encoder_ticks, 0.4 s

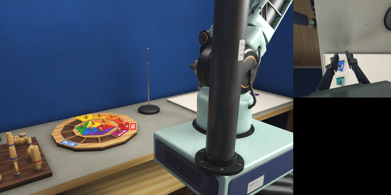R joints 83 54 60 101 -53 59 72, 409 -329 91, 0 1 -100, 96 27 1, 29. Torso joints 360. Base. Camera -356 468 448, 81 -51 -30, -54 -84 -2
2988,2661,2729,3197,1440,2720,2871,29,360,0,0,2048

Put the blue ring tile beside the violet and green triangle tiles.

3005,2730,2697,3062,1427,2762,2753,29,359,0,0,2048
